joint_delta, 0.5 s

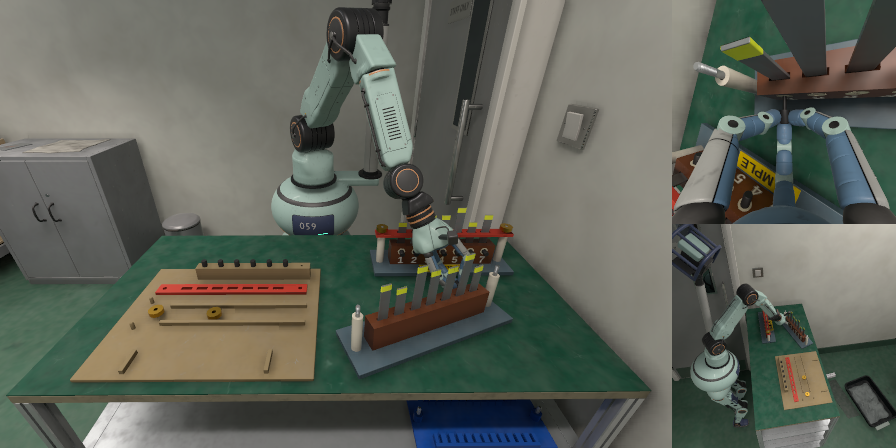R joints -28 36 111 111 14 24, 491 341 57, 36 48 -80, -14 -82 -55, 5, tips 0 -12 146, 11 8 146, -5 4 143. Torso joints 313. Base. Camera 1039 66 493, -88 1 -47, 1 100 0

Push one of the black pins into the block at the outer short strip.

R502513468433496569495t500507497i492489494m506497496 B500500500
